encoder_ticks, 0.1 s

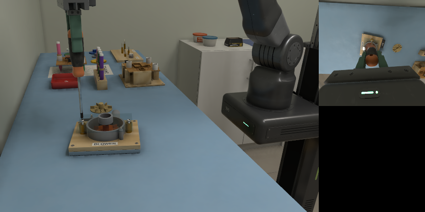R joints -20 47 42 0 91 -168, 685 160 1052, 0 0 -100, 14 -99 0, 31. Torso joints 409. Base. Camera 682 799 1172, -26 -89 -38, -96 27 3
1820,2580,2528,2051,3085,135,31,409,0,0,2048

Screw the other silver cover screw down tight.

1819,2583,2523,2050,3088,135,21,409,0,0,2048
